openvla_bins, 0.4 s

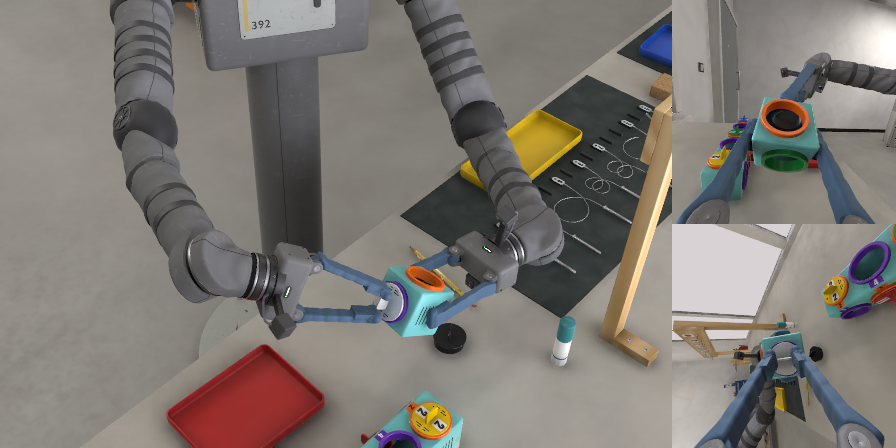R 55 109 1316, 90 22 38, -36 86 36, 22. L 117 109 1367, -80 37 -47, -60 -50 63, 75. Camera 1209, -1 -72 -70

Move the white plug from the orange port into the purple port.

134 128 135 128 128 128 0 128 128 128 128 128 128 134
